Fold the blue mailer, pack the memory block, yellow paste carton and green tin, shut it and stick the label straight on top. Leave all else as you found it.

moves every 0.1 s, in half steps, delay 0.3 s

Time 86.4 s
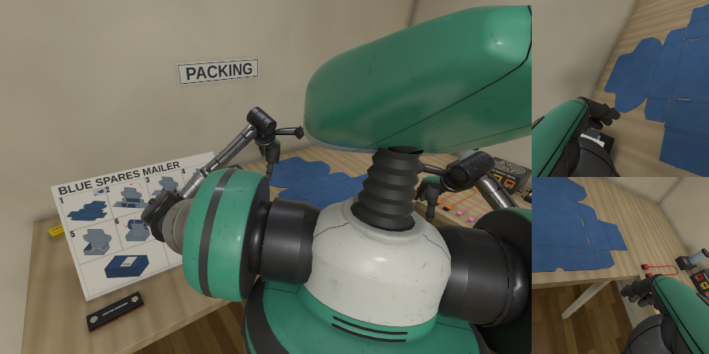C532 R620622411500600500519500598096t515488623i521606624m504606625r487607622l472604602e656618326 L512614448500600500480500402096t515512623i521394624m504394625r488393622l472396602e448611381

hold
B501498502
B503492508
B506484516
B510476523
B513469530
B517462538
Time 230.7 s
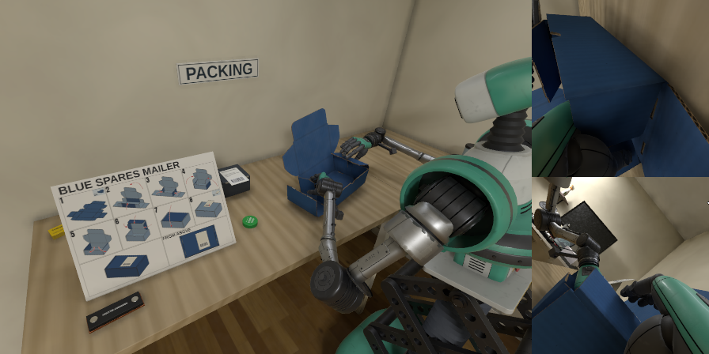C532 R593637510434565462463428441096t517491623i521605624m504606625r488607622l472604602e690631488 L552658480446562556427499431000t515458624i519445626m505446625r488449620l472450609e550639356

hold
Rt498502500
hold
Rt498501500
hold
Rt498501500
hold
Rt498502500
hold
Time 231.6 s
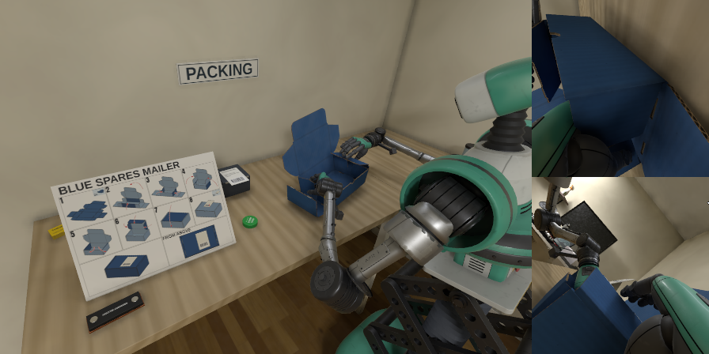C532 R593637510434565462463428441096t516491622i521605624m504606625r488607622l472604602e690631488 L552658480446562556427499431000t515458624i519445626m505446625r488449620l472450609e550639356

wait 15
Rt499501500
hold
hold
hold
hold
hold
hold
hold
Rt500501501
hold
hold
hold
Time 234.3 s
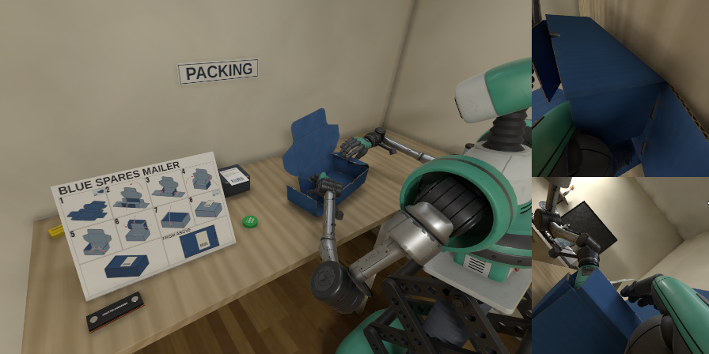C532 R593637510434565462463428441096t515491622i521605624m504606625r488607622l472604602e690631488 L552658480446562556427499431000t515458624i519445626m505446625r488449620l472450609e550639356

Lt503475488i501518492r501501500
Rt499502500
hold
Lt500475488i495521490
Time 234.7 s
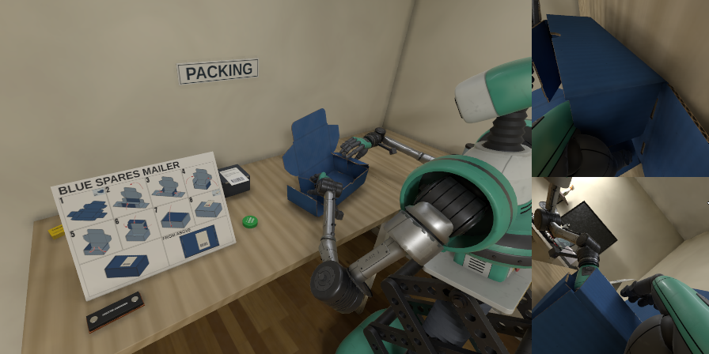C532 R593637510434565462463428441096t516490623i521605624m504606625r488607622l472604602e690631488 L552658480446562556427499431000t515458624i519445626m505446625r488449620l472450609e550639356

hold
hold
hold
Li498520491
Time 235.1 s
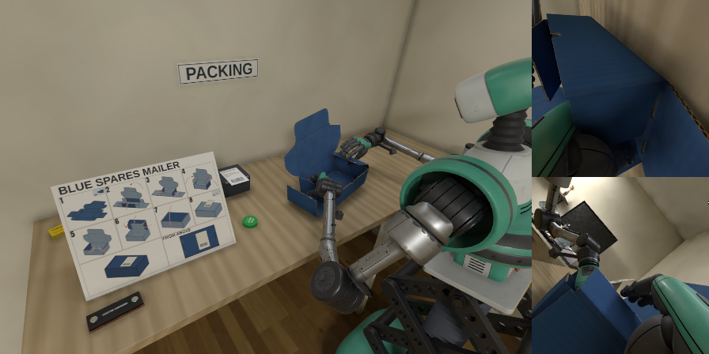C532 R593637510434565463463428441096t516490622i521605624m504606625r488607622l472604602e690631488 L552657480445562557428499431000t518458624i524446626m505447625r489449620l472450609e550639356

hold
Lt500475488i499519492
Li502516493
Lt503475488i503515494m500505497
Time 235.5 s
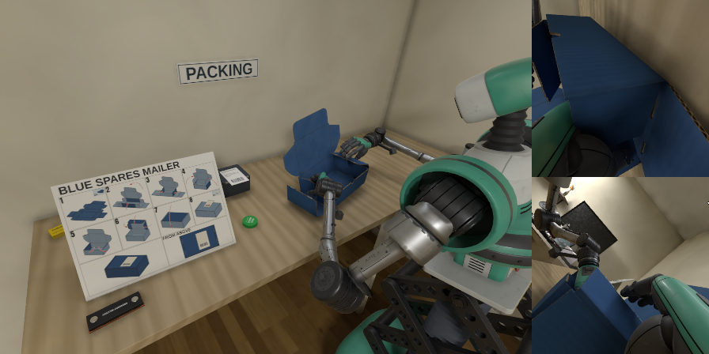C532 R593637510434565462463428441096t516490622i521605624m504606625r488607622l472604602e690631488 L552658480446562556427499431000t516458624i519445626m505447625r489449621l472450609e550639356

hold
Li501518493
hold
Lt502476489i499520492l501501500
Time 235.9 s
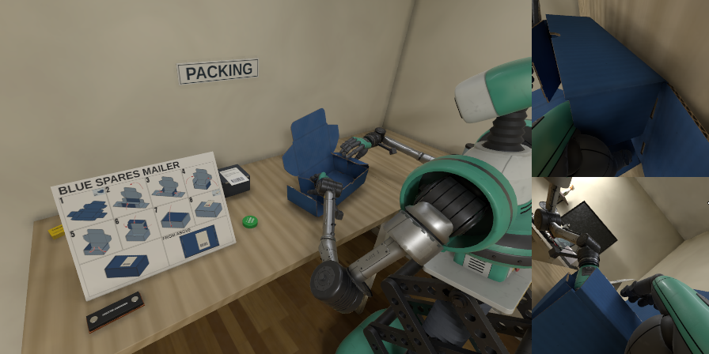C532 R593637510434565462463428441096t515491622i521605624m504606625r488607622l472604602e690631488 L552658480446562556427499431000t515457624i519445626m504446625r489448621l472450609e550639356

Li497521491l500501500
Li495522490
Lt500473488i492522489m500503499r499500500
R498504501 Lt500474488i495521490l500499500
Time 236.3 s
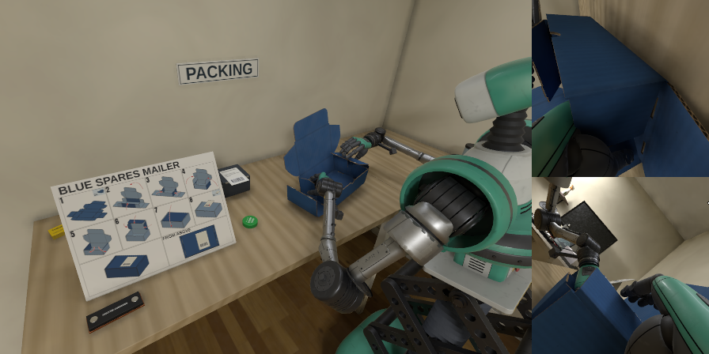C532 R593637510434565462463428441096t515490622i521605624m504606625r488607622l472604602e690631488 L552657480445562557428499431000t519458624i527445627m504447624r489449620l473451609e550639356

R499510503499498503500 Li498519492
R499514503 L503506501
R497516503499498503500 L505508503497498499500
R497516503498498501500 L506510505t501475488r500502499l501501500
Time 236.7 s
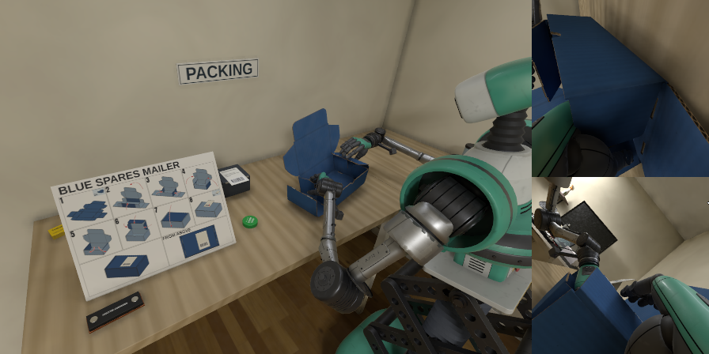C532 R593637510434565462464428441096t516490622i521605624m504606625r488607622l472604602e690631488 L552658480445562556428499431000t517458624i521446626m504447624r488449621l473451609e550639356

R497514503498498501500 L506510505497498499500
R497514503499496503500 L507512502
R497514503 L507512502499498498500
R496510501499498503500 L507512502499498496500
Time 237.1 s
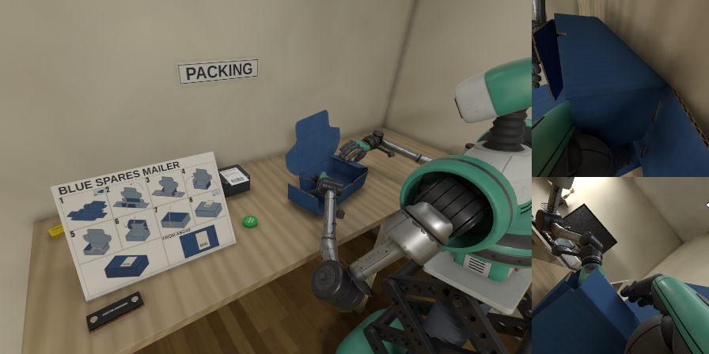C532 R592640510434563461465427441096t516490622i521605624m504606625r488607622l472604602e688632487 L553658480445563555428499430000t516458624i520445626m504447625r488448621l472450609e550640357

L507514502i499517492l501502499
Rt498502500 L507512502499500498500
R500500500 L504512501t503474488i501516493
Li504514495l502502499
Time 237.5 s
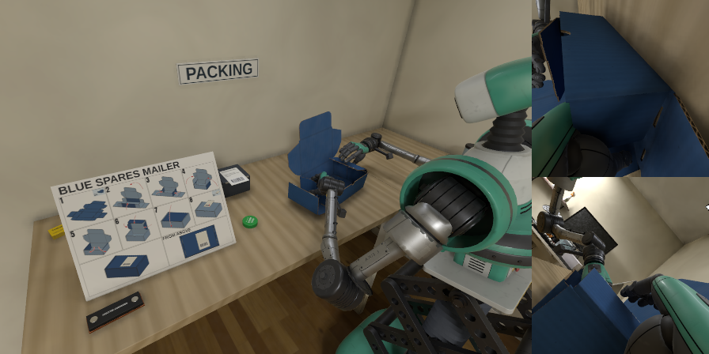C532 R592643511433562459467426441096t516490622i521605624m504606625r488607622l472604602e686632487 L554659481446565553429499429000t515459624i520446626m504447625r488448621l472449610e551641358

hold
R498500501 Li500518493
Li498520491
hold
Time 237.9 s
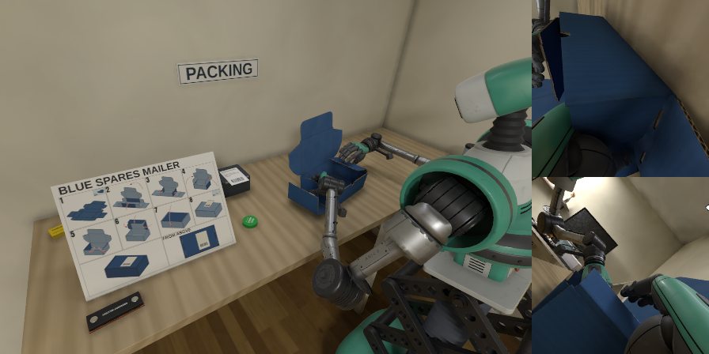C532 R592643511433562459467426441096t516491622i521605624m504606625r488607622l472604602e686632487 L554659481446566553429499429000t514458624i520445626m504447625r488448620l473450609e551641359

Lt504474488i500518492r501503499
Li496520491r501502499
hold
Li499518492
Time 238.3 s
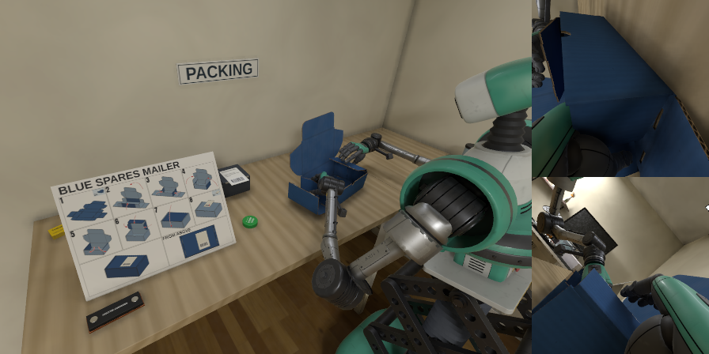C532 R592643511433562459467426441096t515491622i521605624m504606625r488607622l472604602e686632487 L554659481446566553430499429000t516459624i524446626m504447624r488449620l473450609e551641359

hold
Li497519491
hold
Li496520491
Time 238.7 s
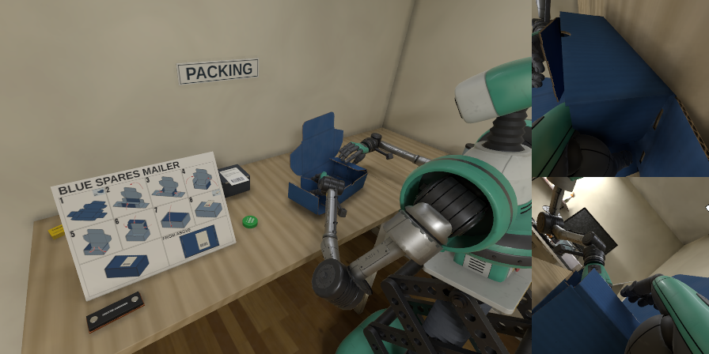C532 R592643511433562459467426441096t515491622i521605624m504606625r488607622l472604602e686632487 L554659481446566553430499429000t515459624i523446626m504447625r488449620l473450609e551641359

hold
hold
Lt504474488i501516493l502502499
Lt505474488i502515494l503502499
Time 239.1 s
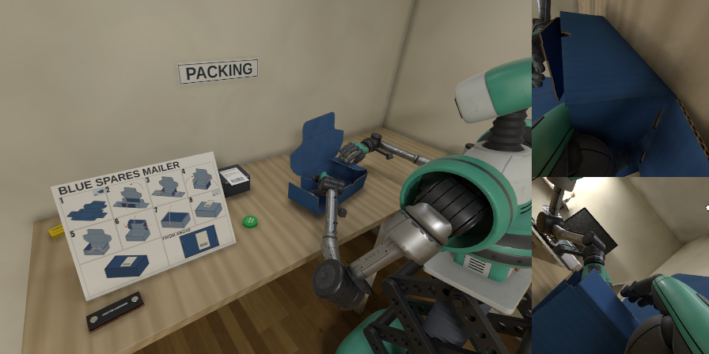C532 R592643511433562459467426441096t515491622i521605624m504606625r488607622l472604602e686632487 L554659481446566553430499429000t515459624i521446626m504447625r488449620l473450609e551641359

hold
Li500518492l502501499
Li501517493
Li499519492
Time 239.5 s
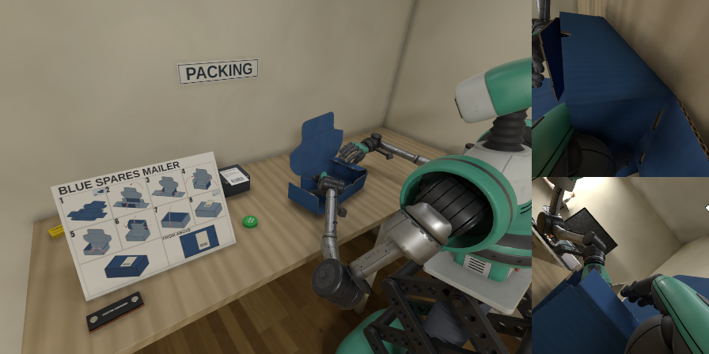C532 R592643511433562459467426441096t515491622i521605624m504606625r488607622l472604602e686632487 L554659481446566552430499429000t515458624i519445626m504447625r488449620l473450609e551641359

Li494521490m500502499r500501500l500499500
Li496520491
Li500518492m500503498r500502499
hold
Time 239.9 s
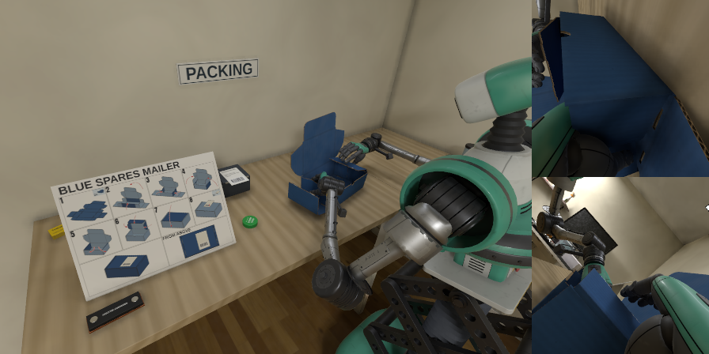C532 R592643511433562459467426441096t515491622i521605624m504606625r488607622l472604602e686632487 L554659481446566553430499429000t516458624i521445626m504447625r488449620l474450609e551641359

hold
Li496520491
hold
hold
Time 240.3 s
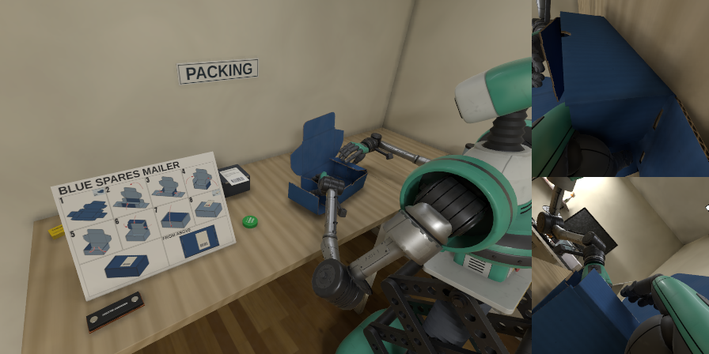C532 R592643511433562459467426441096t515491622i521605624m504606625r488607622l472604602e686632487 L554659481446566553430499429000t516459624i523445626m504447624r488449620l474449609e551641359

hold
hold
hold
hold
hold
Lm501503499r500503499l499500500
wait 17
L504512499
L504512499500500500500
L504514499
L504516499
L504516499500502500500
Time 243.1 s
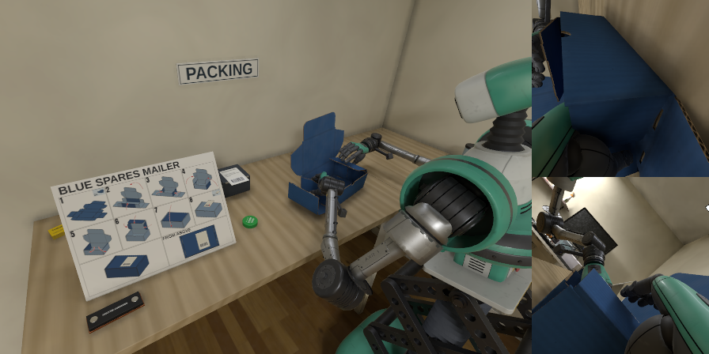C532 R592643511433562459467426441096t515491622i521605624m504606625r488607622l472604602e686632487 L554659481446566553430499429000t516459624i523446626m505447625r488449620l473449609e551641359

hold
hold
L504514499t504473487m500502499r501503499
hold
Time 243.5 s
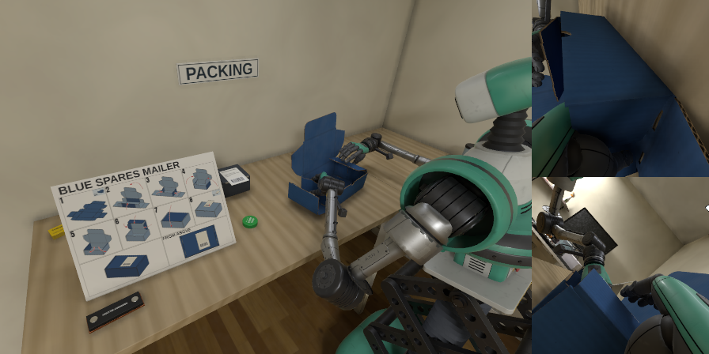C532 R592643511433562459467426441096t515491622i521605624m504606625r488607622l472604602e686632487 L554659481446566552430499429000t516459624i523446626m505447625r488450620l473449609e552641359

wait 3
Rt499501501
hold
hold
Rt500503500
hold
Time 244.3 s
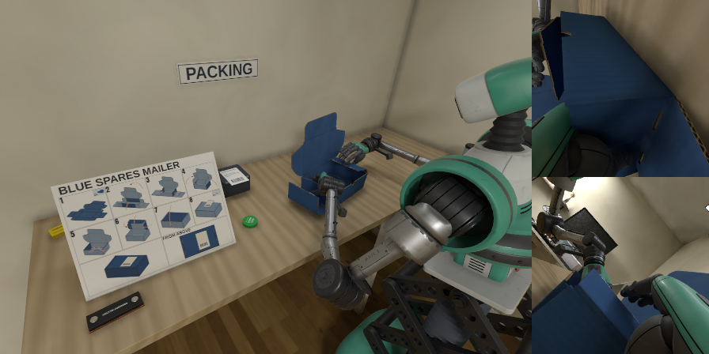C532 R592643511433562459467426441096t515490622i521605624m504606625r488607622l472604602e686632487 L554659481446566552430499429000t516459624i524445626m505447625r488450621l473449609e551641359

Rt500504501
hold
hold
hold
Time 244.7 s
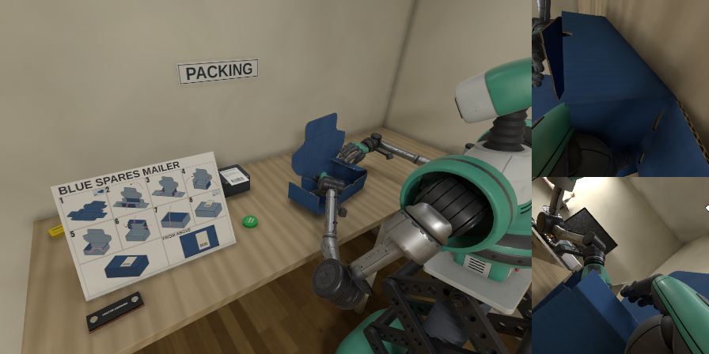C532 R592643511433562459467426441096t515490622i521605624m504606625r488607622l472604602e686632487 L554659481446567552430499429000t516459624i524445626m505447625r488450621l473449609e551641359

Rt499504501
hold
Rt499503500
hold
